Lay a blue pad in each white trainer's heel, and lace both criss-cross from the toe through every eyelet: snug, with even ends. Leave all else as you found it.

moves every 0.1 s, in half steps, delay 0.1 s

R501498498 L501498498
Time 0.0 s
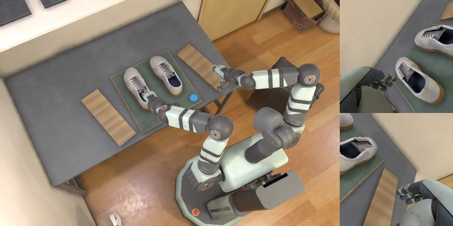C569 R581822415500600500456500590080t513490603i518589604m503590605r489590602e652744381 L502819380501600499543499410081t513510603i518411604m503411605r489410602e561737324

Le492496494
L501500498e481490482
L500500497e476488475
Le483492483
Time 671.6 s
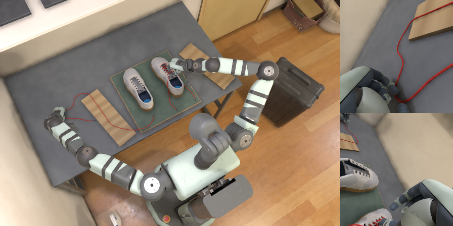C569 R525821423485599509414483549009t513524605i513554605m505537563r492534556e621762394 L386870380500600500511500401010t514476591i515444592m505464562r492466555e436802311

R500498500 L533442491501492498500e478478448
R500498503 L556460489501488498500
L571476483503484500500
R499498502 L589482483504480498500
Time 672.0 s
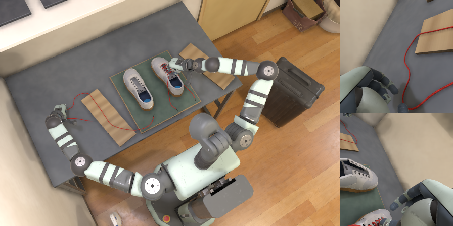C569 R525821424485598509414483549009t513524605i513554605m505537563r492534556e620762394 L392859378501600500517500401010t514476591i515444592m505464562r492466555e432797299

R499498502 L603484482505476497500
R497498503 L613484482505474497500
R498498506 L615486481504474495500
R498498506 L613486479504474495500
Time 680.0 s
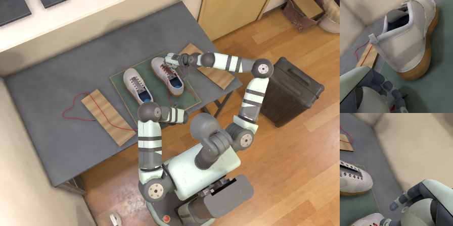C569 R520820429485598509414483549009t513524605i513554605m505537563r492534556e614761396 L504868381505598520597500477000t514467591i516457592m505463554r492465548e499770349

Lm500500502
R498498499499500502500 L500494497
R494496501495502506500 L500484497
R489492507491506514500 L498466499
R483488512485510521500 L498442499e499450476
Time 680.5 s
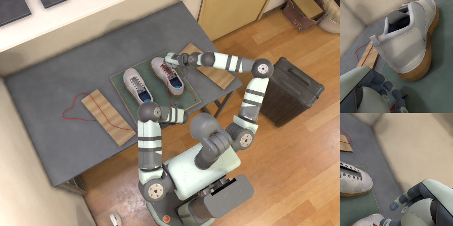C569 R520820430483598507415482549009t513524605i513554605m505537563r492534556e615761396 L504866381505598521597500477000t514467591i516457592m505463556r492465550e499769348

R480486515481512526500 L498418499e502428463
R479484516480512530500 L500398497e505412447
R476486516480512530500 L492392501504502498500e495412437
R476486519480514530500 L480392509512502495500
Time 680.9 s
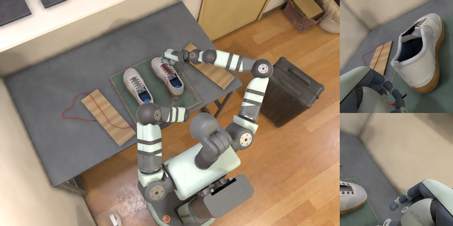C569 R515817433467594497423474558009t513524605i513554605m505537563r492534556e616766398 L504851381505598521597500477000t514467591i516457592m505463556r492465550e499755341

R475486518480514530500 L463406519520504491500
R474488515479514529500 L449426528529506487500
R474488515477512531500 L438440534534506487500
R473486514479512532500 L437452536536506485500
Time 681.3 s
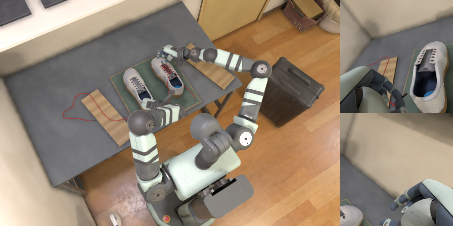C569 R510814437447584488435469569009t513524605i513554605m505537563r492534556e617772400 L498831386511594533596498474000t514467591i516457592m505463556r492465550e489743328

R473486511479514532500 L439458536537508487500
R472486505480514530500 L442462535537508487500
R472486503480514530500 L445462535536508485500
R469486500480512530500 L445460538536506485500
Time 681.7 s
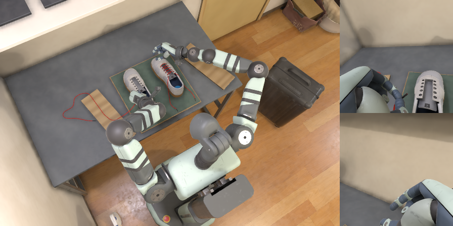C569 R504811439428567482450467580009t513524605i513554605m505537563r492534556e616777402 L486822395523581555595495468000t514467591i516457592m505463556r492465550e472742318

R466488498479512529500 L450460539536506485500
R464488493479514529500 L453460539537506487500
R464488491480514530500 L454460540537506487500
R460488485480512530500 L458458541536508485500i501504497
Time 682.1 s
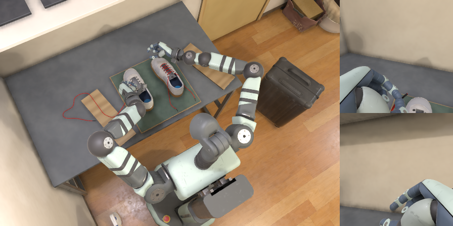C569 R497808440416550481462470588009t513524605i513554605m505537563r492534556e613782404 L477814403533564570592494462000t514467591i516457592m505463556r492465550e457748310

R458488481479512532500e467532512 L462458543536508485500
R455486479479514532500e461538512 L465456546537506487500t501496498i501505497
R455488476479514529500e455534510 L468458549537506487500m500500499r500500499e464554499
R455488473479514529500 L469456550536508485500t501495497i501506496m500499498r500500498
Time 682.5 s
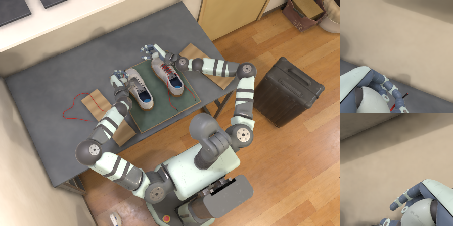C569 R487805437404524484479478595009t513524605i513554605m505537563r492534556e607789407 L468803414543537582589495455000t515467591i516457592m505463556r492465550e446757305

R453488472480514530500 L472458547536508485500t501494497
R452486470480514530500 L473456545536506485500m500499498r500499498
R453488472481512529500 L477464538530506489500
R450486472481510529500 L486472527522506492500t501493496i502507495
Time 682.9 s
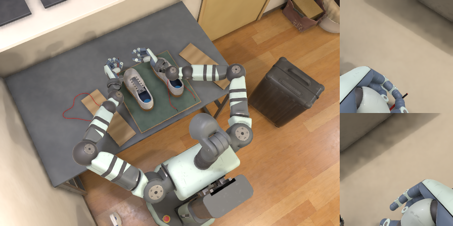C569 R478802433401504491490489599009t513524605i513554605m505537563r492534556e596794408 L463795424549514586587498451000t515467591i516457592m505462554r492465548e442767307

R453488479485508521500 L493484515514502496500t501494497i502506496
R457490486491506511500 Lt500496498i501504497
R473492496 Lt500497499i500504498m500501501r500501501
L504498498m500501502r500501502
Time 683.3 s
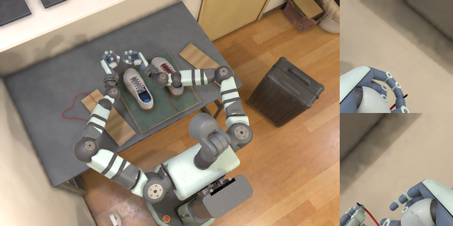C569 R467799428401486499499500600009t513524605i513554605m505537563r492534556e583798407 L459790429552500586586500448000t516467591i519458592m505462553r492464547e441770310

R500498500
Lt501497498m500500502r500500502
hold
hold
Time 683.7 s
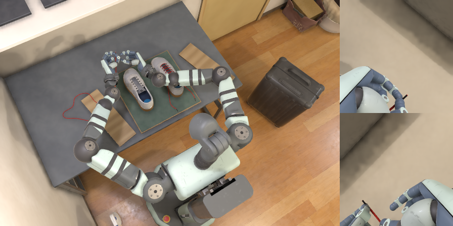C569 R465799428401486499499500600009t513524605i513554605m505537563r492534556e582798407 L460789429552500586586500448000t514467591i516457592m505463555r492465549e442770310

hold
R504498498 L504498498
hold
hold
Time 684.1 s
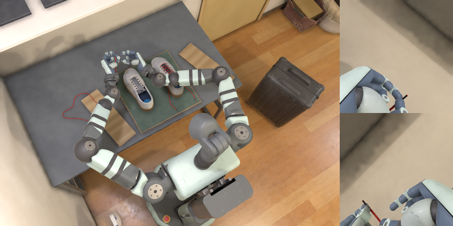C569 R465799428401487499499500600009t513524605i513554605m505537563r492534556e582798407 L460790429552500586586500448000t514468591i516458592m505463556r492464550e442770310

hold
hold
hold
hold
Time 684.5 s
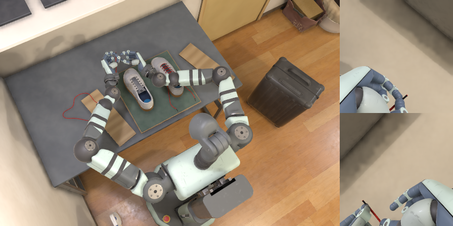C569 R465799428401487499499500600009t513524605i513554605m505537563r492534556e582798407 L460789429552500586586500448000t514468591i516458592m505463556r492464550e442770310

hold
hold
hold
hold
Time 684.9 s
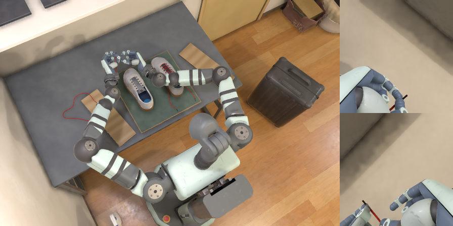C569 R465799428401487499499500600009t513524605i513554605m505537563r492534556e582798407 L460789429552500586586500448000t514468591i516458592m505463556r492464550e442770310

hold
hold
hold
hold
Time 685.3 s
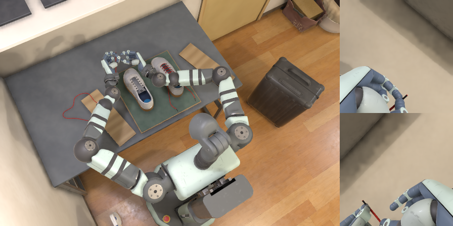C569 R465799428401487499499500600009t513524605i513554605m505537563r492534556e582798407 L460789429552500586586500448000t514468591i516458592m505463556r492464550e442770310

hold
hold
hold
hold
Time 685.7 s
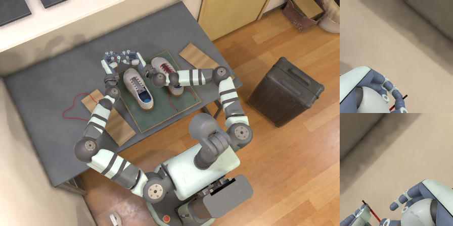C569 R465799428401487499499500600009t513524605i513554605m505537563r492534556e582798407 L460789429552500586586500448000t514468591i516458592m505463556r492464550e442770310

hold
hold
R497500495
R486502491
